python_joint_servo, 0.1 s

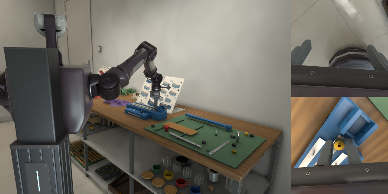R joints -47 143 6 72 -44 47 -146, 547 -495 844, 0 0 -100, -100 8 0, 26. L joints 23 -5 7 78 -37 -103 32, 554 185 648, 0 0 -100, 0 -100 0, 110. Torso joints 579. Base. Camera -784 -336 1237, 97 -6 -23, -6 -100 2
right.servo_j([-0.818, 2.503, 0.096, 1.257, -0.770, 0.820, -2.540])
right.gripper.move(0.026)
left.servo_j([0.405, -0.092, 0.120, 1.355, -0.649, -1.790, 0.563])
left.gripper.move(0.110)
torso.move(0.579)
base.move(0.000, 0.000, 0.000)

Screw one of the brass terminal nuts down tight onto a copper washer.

right.servo_j([-0.817, 2.504, 0.094, 1.259, -0.767, 0.822, -2.546])
